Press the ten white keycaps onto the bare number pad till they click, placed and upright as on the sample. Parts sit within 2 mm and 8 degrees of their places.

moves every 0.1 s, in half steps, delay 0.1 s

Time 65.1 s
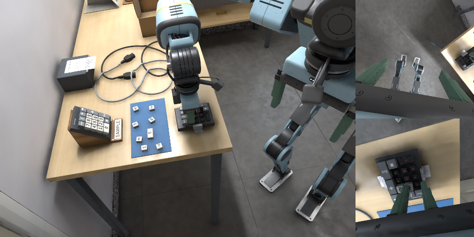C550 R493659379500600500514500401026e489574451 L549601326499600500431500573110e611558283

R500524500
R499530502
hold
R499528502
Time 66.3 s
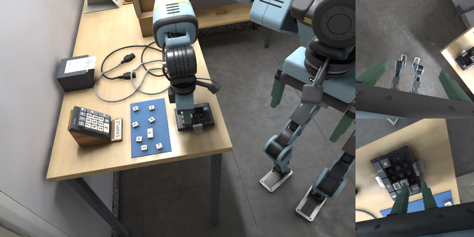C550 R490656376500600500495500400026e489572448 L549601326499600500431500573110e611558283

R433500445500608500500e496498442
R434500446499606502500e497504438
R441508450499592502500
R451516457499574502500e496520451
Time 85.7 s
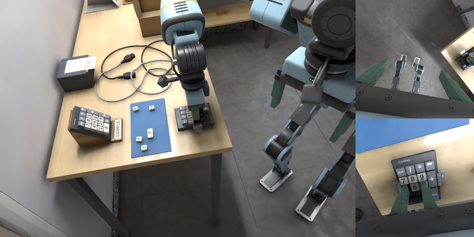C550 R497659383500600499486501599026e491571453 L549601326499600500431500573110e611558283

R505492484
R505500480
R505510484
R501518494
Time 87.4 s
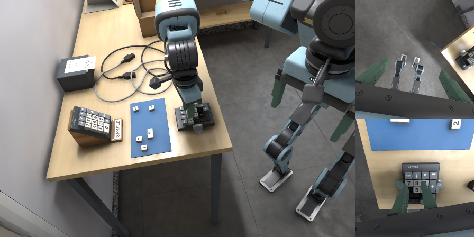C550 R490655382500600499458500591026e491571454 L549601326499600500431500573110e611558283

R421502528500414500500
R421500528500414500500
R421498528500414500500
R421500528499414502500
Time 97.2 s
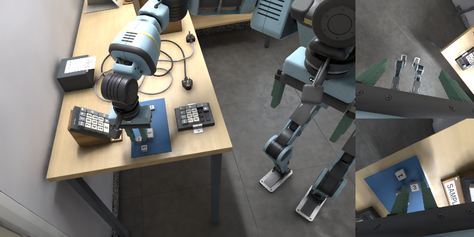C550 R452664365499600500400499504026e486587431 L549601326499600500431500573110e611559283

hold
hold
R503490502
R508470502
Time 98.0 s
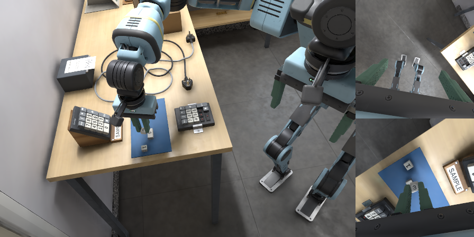C550 R459655368499600500402499521016e486582437 L549601326499600500431500573110e611559283

R589498542501578498500e508494562
R595502544501584498500e509498561
R595502544501586498500
R597502545500588500500
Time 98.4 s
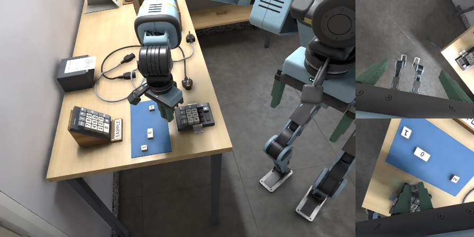C550 R481653378499600500435500576016e489579453 L549601326499600500431500573110e611558283

R591504542500580500500
R582508538501568498500
R565512531501550498500
R543512521501530498500e503512515
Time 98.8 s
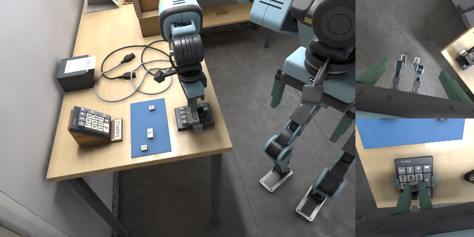C550 R497654386499600500476500597016e490578460 L549601326499600500431500573110e611558283

R523508509500514500500
hold
R502502501
hold
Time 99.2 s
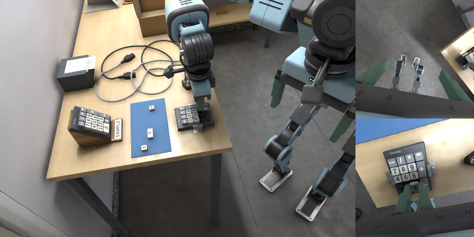C550 R501656388499600500486500599016e491580462 L549601326499600500431500573110e611558283

hold
R500504500
R499510502
R499514502
R499516502
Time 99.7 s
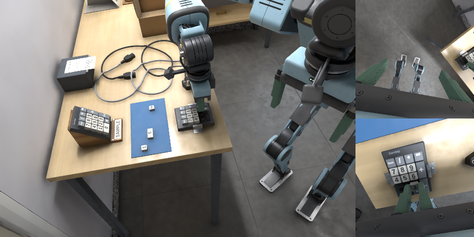C550 R501657388500600500486500599016e491580462 L549601326499600500431500573110e611558283

R499514502
R499510502
hold
hold
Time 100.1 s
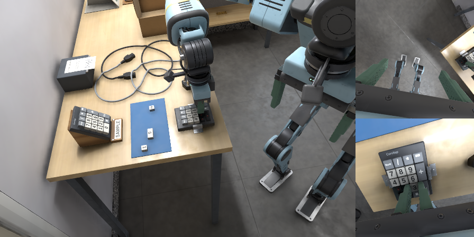C550 R501660389500600500486500599016e490581462 L549601326499600500431500573110e611558283

hold
R500500500500500500510
hold
hold
hold
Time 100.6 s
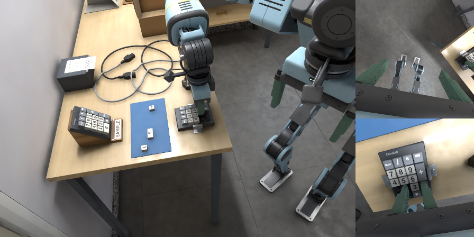C550 R501660389500600500486500599026e490581462 L549601326499600500431500573110e611558283

R501496498
R501490494
R504490486
R503498479
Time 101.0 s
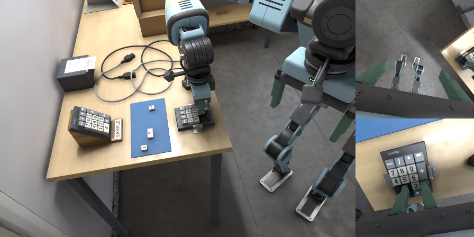C550 R501658387499600500486500599026e490580460 L549601326499600500431500573110e611558283

R502506480
R502514489
R499520497
R499524502
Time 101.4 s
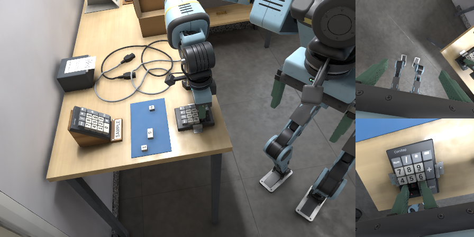C550 R502660384499600500486500599027e489580457 L549601326499600500431500573110e611558283

R499528502
hold
hold
hold
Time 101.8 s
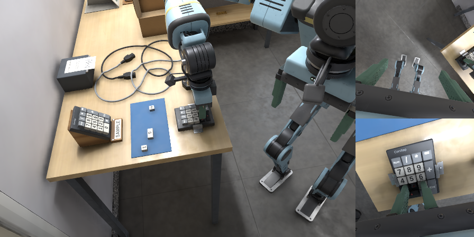C550 R502660384499600501486499599027e489579456 L549601327499600500431500573110e611558283

hold
R499504502
R496482502497496498500
R480470507497476498500
R462470513497454501500e509504533
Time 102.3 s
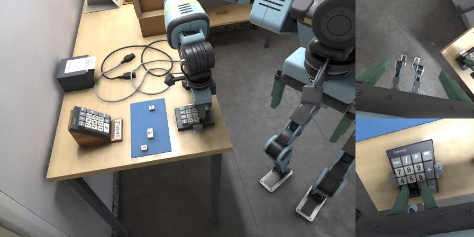C550 R501659385500600501485499599026e489579457 L549602326499600500431500573110e611558283

R446482517499434502500e507512532
R435494520500422500500
R429500523500416500500
R429500523500414500500
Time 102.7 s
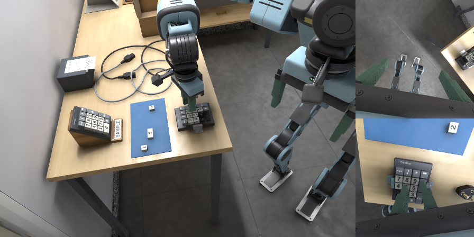C550 R488655389500600500437500578026e491581465 L549601326499600500431500573110e611558283

R430500522500414500500
R427500522500412500500
R427500522500412500500e500514507
R430508522500418500500
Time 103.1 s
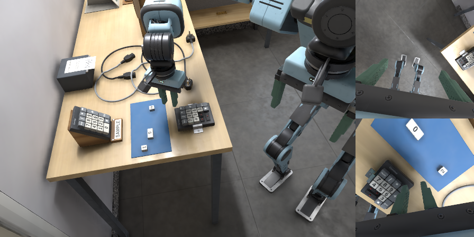C550 R473655394500600500403500524026e492583467 L549601326499600500431500573110e611558283

R435518520499430502500
R453520514499452502500
R472520509501476503500
R486514504502492501500
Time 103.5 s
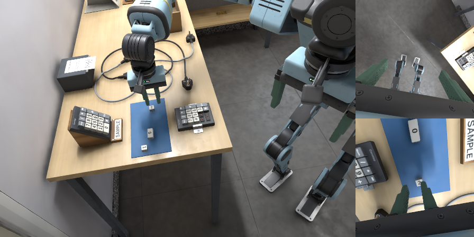C550 R461658397500600500401500483026e492584466 L549601326499600500431500573110e611558283

R495506501500498500500
hold
hold
R501518498
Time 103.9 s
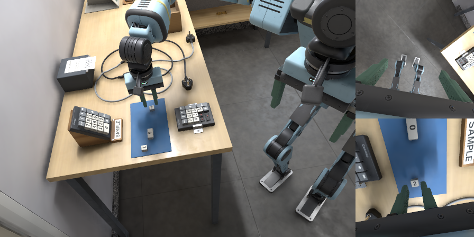C550 R459660398500600500402500479026e491585466 L549601326499600500431500573110e611558283

R501532498
R500526500
hold
hold
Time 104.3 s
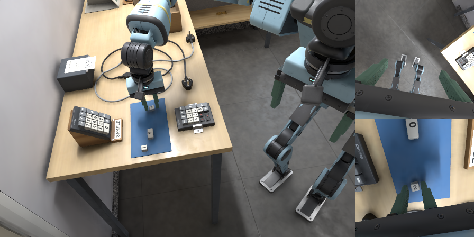C550 R460664398500600500402500479026e491586465 L549601326499600500431500573110e611558283

hold
R500500500500500500474
hold
hold
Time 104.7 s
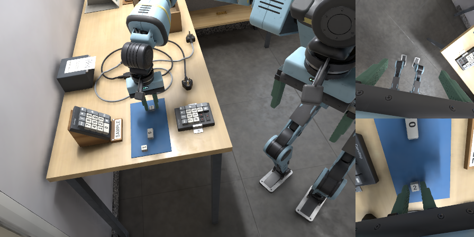C550 R460664398500600500402500479018e491586465 L549601326499600500431500573110e611558283

hold
R503490499
R507468500500502500500
R520454493500516500500
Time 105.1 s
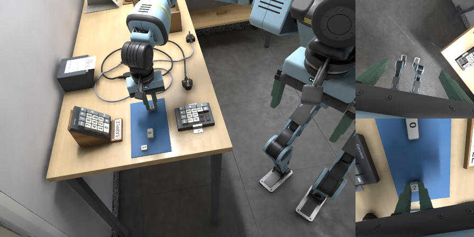C550 R460661398500600500402500480016e491585466 L549601326499600500431500573110e611558283

R540452486500538500500
R555464481500560500500
R566484478500576500500e502494501
R570498476501584498500e499496495
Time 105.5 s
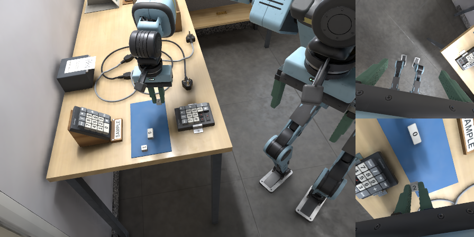C550 R469654394499600500401499513016e492582467 L549601326499600500431500573110e611558283

R571502477501586498500e497492489
R571500477500588500500e496492486
R571500477500590500500e496490484
R570502476498588499500e495490481
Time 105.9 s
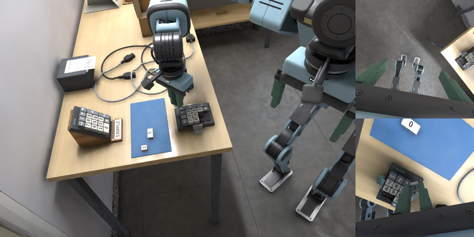C550 R487654389499600500434499575016e491580464 L549601326499600500431500573110e611558283

R567504476498582499500e495486474
R566506478500574500500e493486468
R552508482501554498500e493492473
R532512489499530497500
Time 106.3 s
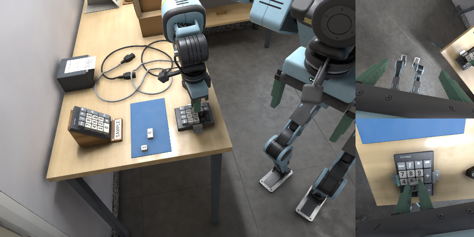C550 R499655384499600500477500597016e490578459 L549601326499600500431500573110e611558283

R516510496498512499500
hold
hold
hold
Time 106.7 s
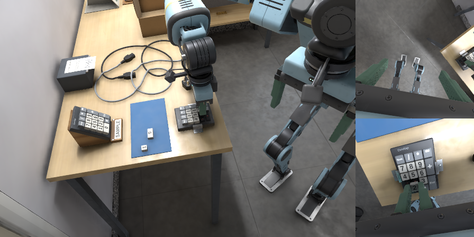C550 R503656384500600499486501599016e490578457 L549601326499600500431500573110e611558283

R498508499
R497516501
R496516502
R496510502
R496508502
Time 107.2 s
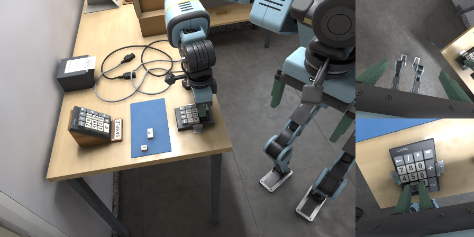C550 R502659384500600499486501599016e489579457 L549601326499600500431500573110e611558283

R497506501
R500504500
hold
hold
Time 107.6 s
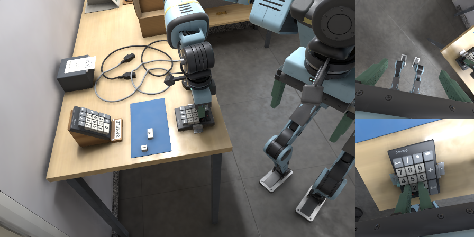C550 R502660384500600499486501599016e489579457 L549601326499600500431500573110e611558283

hold
R500500500500500500510
hold
hold
hold
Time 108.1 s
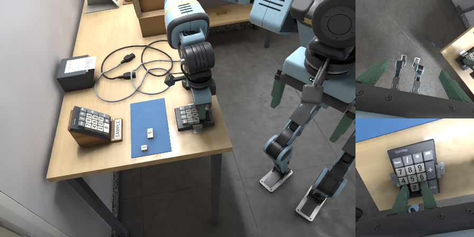C550 R502660384500600499486501599026e489579457 L549601326499600500431500573110e611558283

R499496497
R501490494
R504490486
R506498478
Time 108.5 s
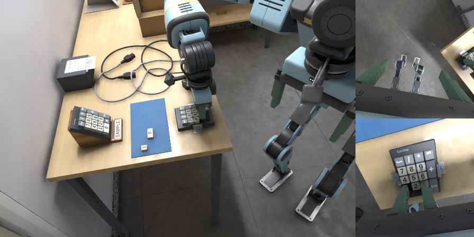C550 R502659383500600499486501599026e489579456 L549601326499600500431500573110e611558283

R507506481
R503514490
R499520497
R499524502
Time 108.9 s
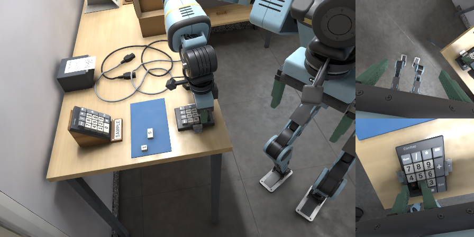C550 R503660380500600499486501599027e488578452 L549601326499600500431500573110e611558283

R499530502
R499528502501500498500
hold
R499528502
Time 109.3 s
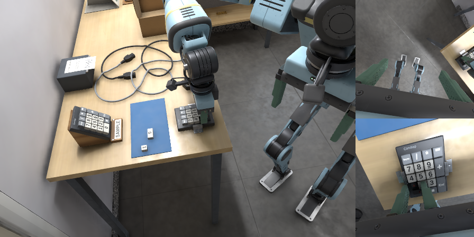C550 R503660380499600501486499599027e488578450 L549601327499600500431500573110e611558283

hold
R499514502
R499492502
R489476496497512498500e503502511
R468468484497534501500
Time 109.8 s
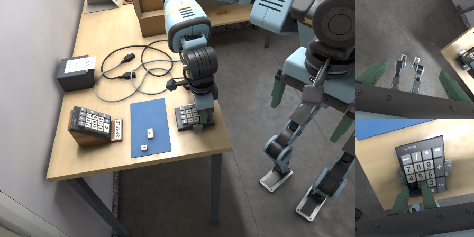C550 R503660380500600501486499599026e488577451 L549602326499600500431500573110e611559283

R444478472500558500500
R422490459500578500500
R409498454500590500500
R407500453499596502500e494504455
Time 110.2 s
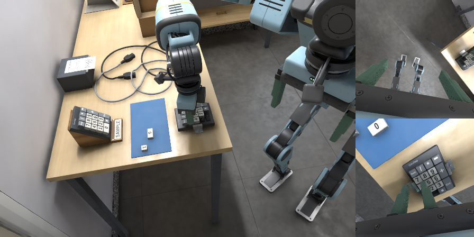C550 R489655373500600500533500594026e488576445 L549601326499600500431500573110e611558283

R405498452499596502500
R406500455499594502500
R411504455499588502500
R419512460500576500500
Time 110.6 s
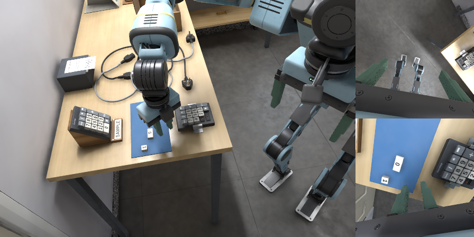C550 R471655364500600500582500557026e487576436 L549601326499600500431500573110e611558283

R437520468500554500500
R458522480499528502500
R480518491501510503500
R493508496
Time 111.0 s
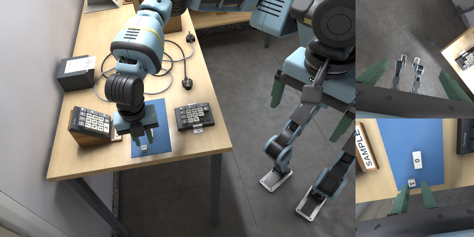C550 R457659357500600500598500518026e487580424 L549601326499600500431500573110e611558283

hold
hold
hold
R499520502
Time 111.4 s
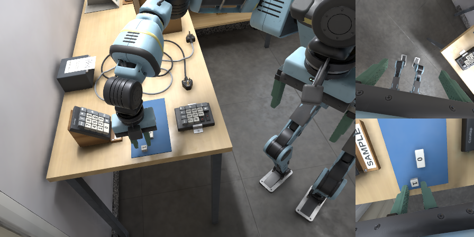C550 R457660357499600501598500517026e487580424 L549601326499600500431500573110e611558283

R499534502
R502528501
hold
R500500500
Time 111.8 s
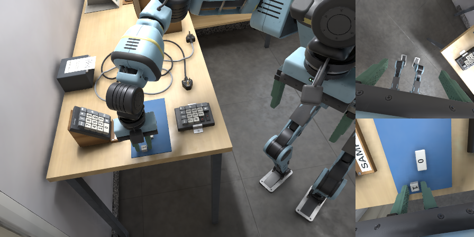C550 R457665357500600501598500517026e487582423 L549601326499600500431500573110e611558283

hold
R500500500498500499474
hold
hold
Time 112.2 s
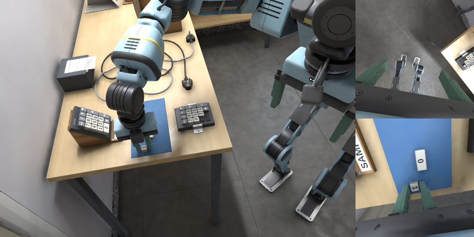C550 R457665357500600500598500517017e487583423 L549601326499600500431500573110e611558283

hold
R500498500
R502480501
R507460504500494500500
R518448508500474500500
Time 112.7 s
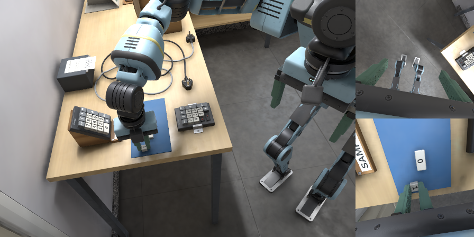C550 R457662357500600500598500518016e487580425 L549601326499600500431500573110e611558283

R531452514500450500500e500480535
R540472519500426500500e498490538
R545492522500408500500e497500540
R549502524501402498500
